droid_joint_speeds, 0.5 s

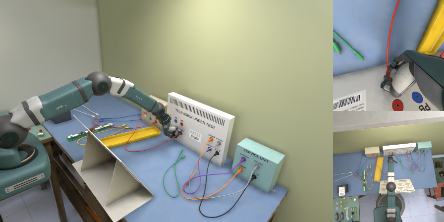R joints 5 64 64 17 -132, 820 -98 64, 74 -51 -43, -5 60 -80, 0, tips 19 34 106, 20 55 108, 6 45 63. Torso joints 623. Base. Camera 14 -795 720, 63 64 -43, 73 -68 5

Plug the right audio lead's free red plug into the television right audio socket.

[0.00, 0.08, -0.17, 0.09, 0.00, 1.00, 0.002, 0.014, -0.010, 0.003, -0.012, -0.009, 0.000, 0.000, 0.000, 0.000, 0.000, 0.000, 0.000]
